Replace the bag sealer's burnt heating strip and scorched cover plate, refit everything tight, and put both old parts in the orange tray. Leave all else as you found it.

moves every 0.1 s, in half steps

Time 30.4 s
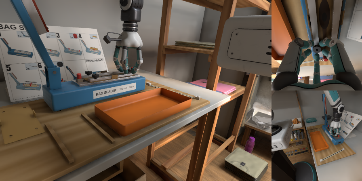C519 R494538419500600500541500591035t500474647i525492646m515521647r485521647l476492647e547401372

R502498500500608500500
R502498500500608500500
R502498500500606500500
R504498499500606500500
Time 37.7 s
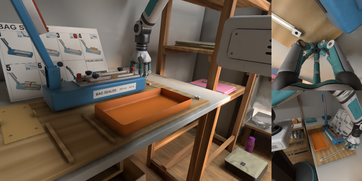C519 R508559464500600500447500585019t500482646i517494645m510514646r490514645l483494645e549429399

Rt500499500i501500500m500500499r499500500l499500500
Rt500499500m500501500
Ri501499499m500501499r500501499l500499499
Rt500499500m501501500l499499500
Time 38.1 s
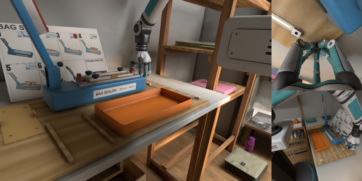C519 R508560464500600500446500584022t500480646i519494645m511515646r489514646l481494646e549429399

Rt500496500i504498500m503503500r498504500l496498500
Rt500495499m502503500
Rt500497500m503504501r497504501l497499500
Rt500498501i502499501m502503501r498503501
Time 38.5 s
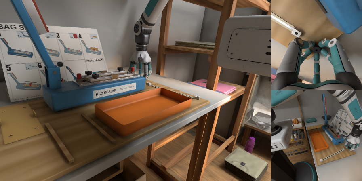C519 R508559464500600500446500584030t500476646i522493645m513518645r487518646l478492646e549429399

Rt500499501i502500501m502503501r498503501l498500501
Ri502500501
hold
hold
Rt500499500
hold
Rm500501500
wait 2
R504488499500502502500
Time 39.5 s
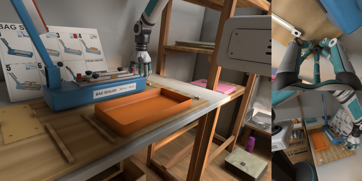C519 R508559464500600500446500584036t500474647i524492646m515521646r485521646l476492647e549429399

R504476499500506502500
R502458500500522500500
R499444496500540500500
R496434491500566500500
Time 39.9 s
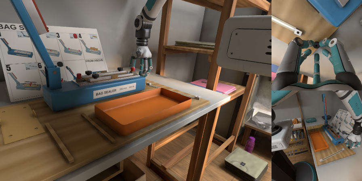C519 R508552463500600500461500592036t500474647i524492646m515521647r485521646l476492647e550423397

R492434483500588500500
R483444471500598500500
R476456463500598500500
R470466454500596500500
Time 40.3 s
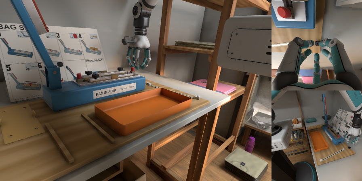C519 R505540458500600501527499596036t500474647i524493646m515521647r485521646l476492647e551415391

R467472450500596500500
R464474447498594500500
R466474446498594500500
R466474444500596500500
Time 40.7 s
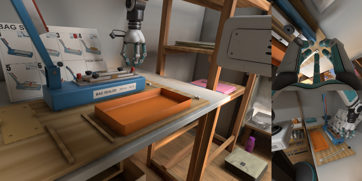C519 R497535447500600500583500556036t500474647i524493646m515521647r485521646l476492647e548409384

R466474444500596500500
R464474447500596500500
R467478448500592500500
R470482452500586500500
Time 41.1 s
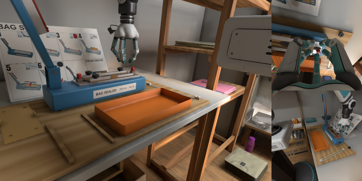C519 R489530435501600501599499490036t500474647i524493646m515521647r485521646l476492647e546405377

R476486461500570502500
R486492475500546502500
R495496489498524500500
R501498496
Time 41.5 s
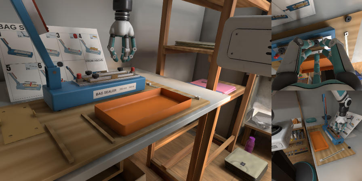C519 R485528429500600500589500454036t500474647i524493646m515521647r485521646l476492647e545404374

R502498500500502500500
R502498500
hold
hold
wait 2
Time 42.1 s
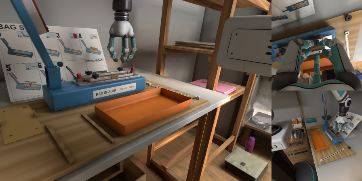C519 R485528429501600500589500454036t500474647i524493646m515521647r485521646l476492647e545404374

R502508500
R502520500
R502534500
R502540500500500502500t500502500i499500500m499499500r501499500l502500500
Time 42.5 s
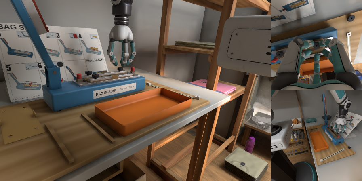C519 R485534429501600500589499454036t500474647i524493646m515521647r485521646l476492647e544406375

R502536500t500505500i496501500m497496500r503496500l505501500
R502522500t500508500m495493500
R502510500t500505500i495501500m497496500r503496500l505502500
R502500500500492500500t500505500i495501500m497495500r503496500l505502500
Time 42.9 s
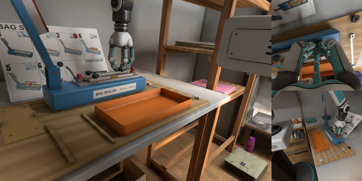C519 R485538429500600500589500454024t500481647i520493647m511516647r488517647l481494647e542409377

R504498499500456500500t500504500i495501500r503496500l504502500
R504498499500416500500t500502499i498501498m498497498r501498498l503501498
R504498499498398500500t500506496i492503495m495492494r505493495l509503494
R504498499498394500500t500511493i485505491m491487490r509488491l515505490
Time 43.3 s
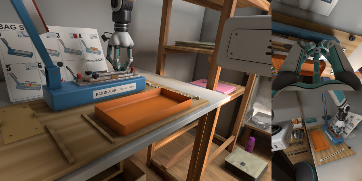C519 R485538429500600500599500512019t500482646i518495646m510514646r489514646l483494646e542409377

R502498500500392500500t500513492i482505489m489485489r511486490l518507489
R504496499500392502500l517506490
R504496499500394500500i483504490
R504496499500394500500
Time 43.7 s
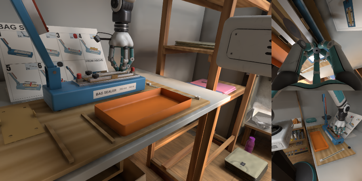C519 R485539429500600500561500579018t500483645i517495645m510514645r490513645l484495645e542409377

R504496499500392500500
R504496499498392500500
R504496499498392500500
R504496499500394500500
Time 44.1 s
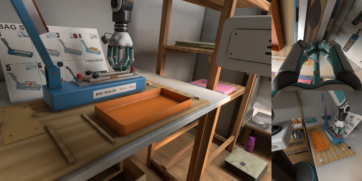C519 R485539429500600500487500599018t500483645i517495645m510514645r490513645l484495645e542409377

R504496499500394500500
R504496499500392500500r512488490l516504490
R504496499500392500500
R504496499500394500500
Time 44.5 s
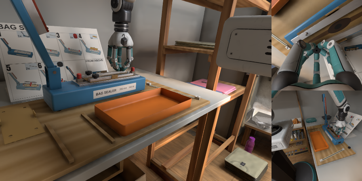C519 R485538429500600500420500560018t500483645i517495645m510514645r490514645l484495645e542409377

R504496499500394500500
R504496499500392500500
R504496499500392500500
R504496499500394500500
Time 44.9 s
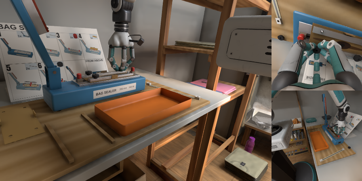C519 R485538429500600500401500486018t500483645i517495645m510514645r490514645l484495645e542409377

R504496499500394500500
R504496499500392500500
R504496499500392500500
R504496499500394500500
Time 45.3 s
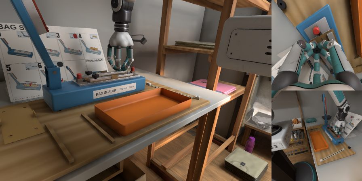C519 R485538429500600500440500420018t500483645i517495645m510514645r490514645l484495645e542409377

R504496499500394500500
R504496499500392500500i483503490
R504496499500392500500t500511494i484503491m491487491r511489491l515503491
R504496499500392500500t500505498i493501497m496494497r505495497l507501497
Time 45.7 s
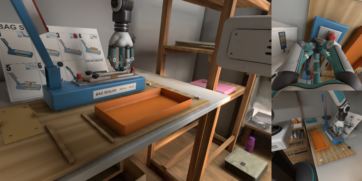C519 R485538429500600500515500401018t500483645i517494645m510514645r490514645l483495645e542409377

R504496499500394500500t500500499i500501500m500501500r500500501l500501500
R504496499500422500500t500499500i501500500r500501500l499500500
R502496500500464500500m501501499r500501499
R502498500500518500500t500500499i501500499r500501499l500500499
